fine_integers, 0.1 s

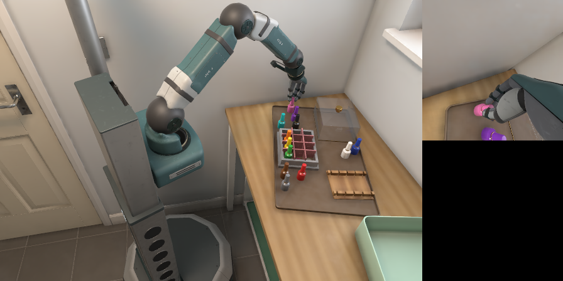R 673 64 80, -21 -2 -98, 98 8 -21, 10, tips 15 34 125, 21 59 126, 4 59 127. Base. Camera -179 -677 908, 36 61 -71, 85 -52 -2
67273,6424,7996,-20298,-21968,2298,963,1513,3431,12515,2112,5914,12561,403,5875,12670,0,0,0

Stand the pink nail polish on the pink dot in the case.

67262,6430,7978,-20326,-21962,2332,0,1508,3403,12385,2112,5314,12561,411,5851,12521,0,0,-1
